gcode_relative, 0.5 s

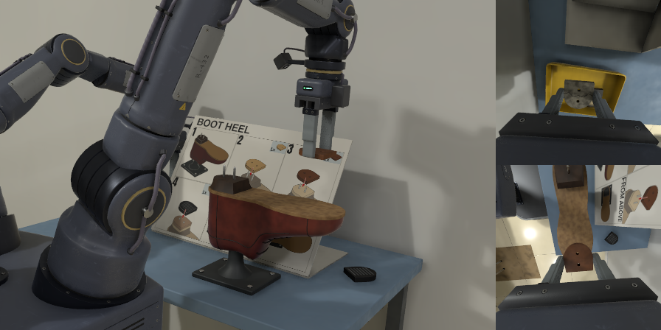R 404 -343 282, 0 0 -100, 100 -3 0, 55. L 663 192 90, 0 0 -100, -100 3 0, 55. Base. Camera -563 -766 470, 85 49 -21, 51 -86 6

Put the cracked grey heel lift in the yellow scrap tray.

T1 G91 G1 X0.0 Y0.0 Z0.0 A0.0 B0.0 C0.0 S41.0
T2 G91 G1 X10.6 Y-0.5 Z-12.4 A0.0 B0.0 C0.0 S40.8
